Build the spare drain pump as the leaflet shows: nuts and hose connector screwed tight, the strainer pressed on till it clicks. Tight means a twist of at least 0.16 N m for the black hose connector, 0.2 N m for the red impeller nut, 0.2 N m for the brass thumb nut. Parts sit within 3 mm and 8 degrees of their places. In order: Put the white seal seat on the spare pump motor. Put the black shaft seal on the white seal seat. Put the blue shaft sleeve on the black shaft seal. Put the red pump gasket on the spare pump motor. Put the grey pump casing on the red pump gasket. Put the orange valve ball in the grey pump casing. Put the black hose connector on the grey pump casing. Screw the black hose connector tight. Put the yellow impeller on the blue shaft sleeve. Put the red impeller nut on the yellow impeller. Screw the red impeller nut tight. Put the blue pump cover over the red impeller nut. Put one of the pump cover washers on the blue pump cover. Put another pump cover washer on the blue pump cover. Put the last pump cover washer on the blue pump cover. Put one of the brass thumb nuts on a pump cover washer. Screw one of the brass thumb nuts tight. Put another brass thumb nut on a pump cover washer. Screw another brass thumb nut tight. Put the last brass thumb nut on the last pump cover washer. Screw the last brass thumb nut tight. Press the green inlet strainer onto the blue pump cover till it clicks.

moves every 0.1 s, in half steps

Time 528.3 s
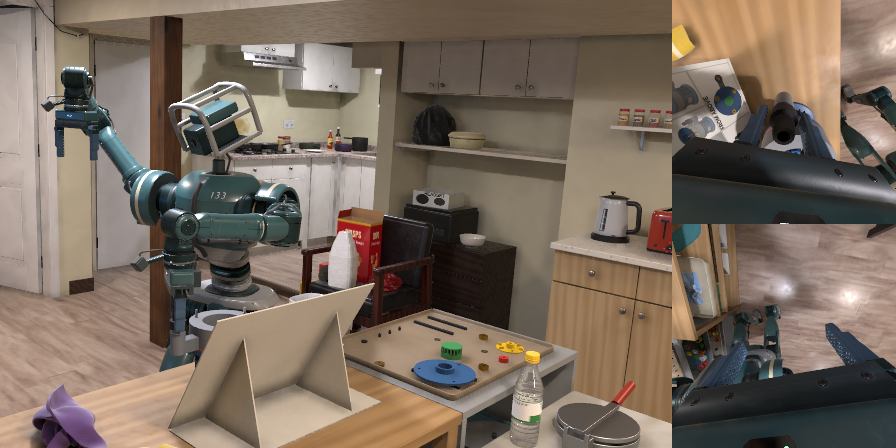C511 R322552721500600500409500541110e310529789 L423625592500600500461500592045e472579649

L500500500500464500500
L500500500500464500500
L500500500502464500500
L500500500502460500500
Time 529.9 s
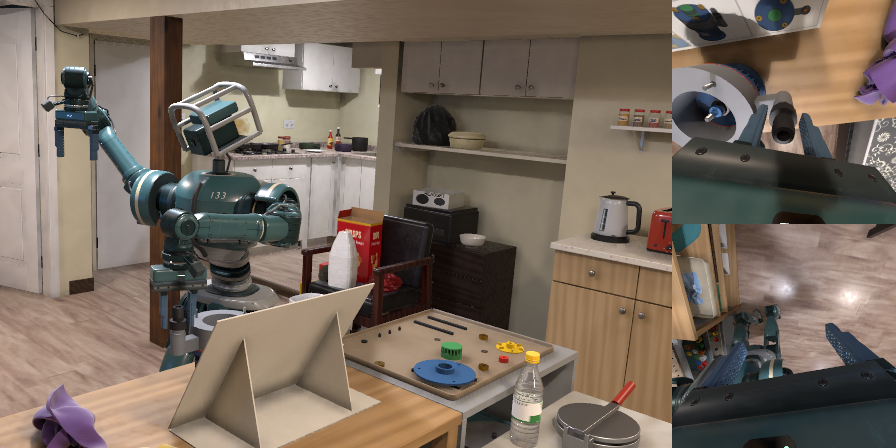C511 R322552721500600500409500541110e310529789 L423625592500600500414500449045e472580649

L500500500500394500500
L500500500500392500500
L502500500502392500500e503492503
L500500500501390502500
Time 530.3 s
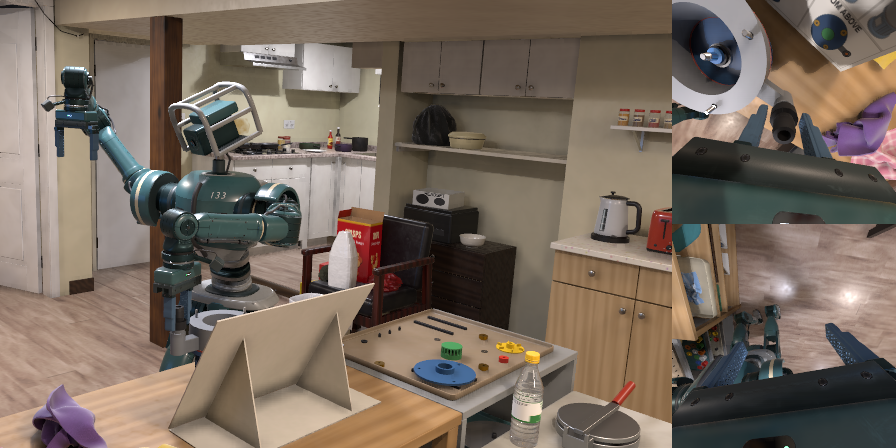C511 R322552721500600500409500541110e310529789 L423625592500600500476500403045e472579649

L500500500500390502500
L500502500500400500500
L500500500502436500500
hold
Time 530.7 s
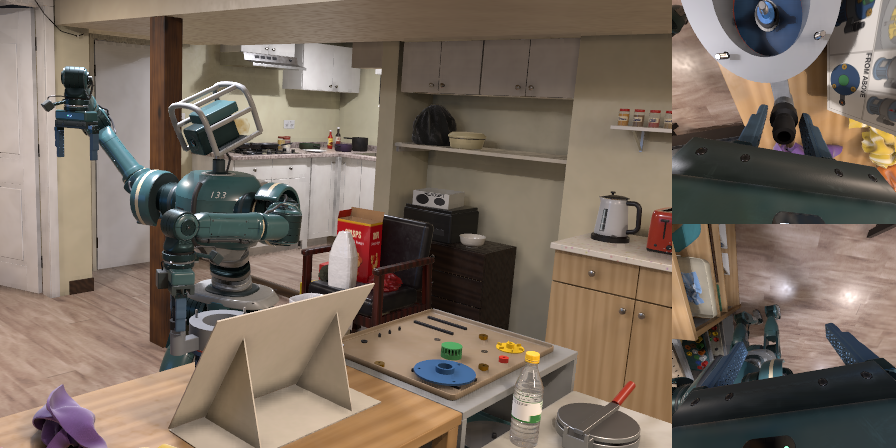C511 R322552721500600500409500541110e310529789 L423625592500600500542500409045e472579649

L500500500500496500500
L500500500500500500484
hold
hold
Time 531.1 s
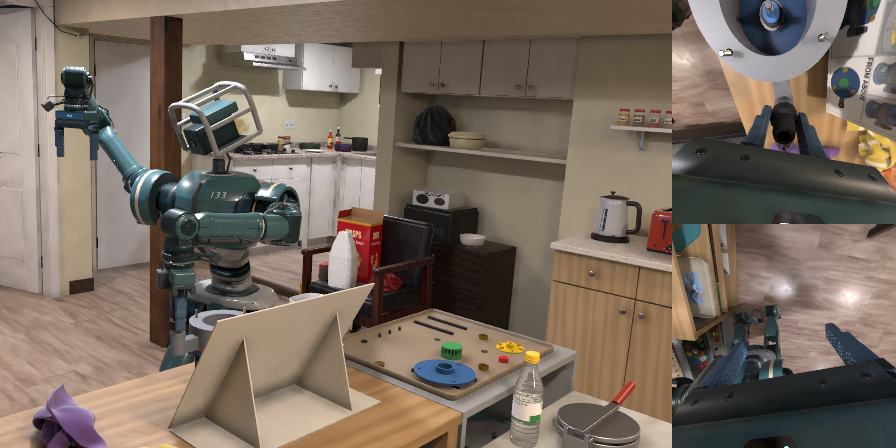C511 R322552721500600500409500541110e310529789 L423625592500600500543500410035e472579649

hold
L500500500500508500500
L500500500498546500493
L500500500498580500500
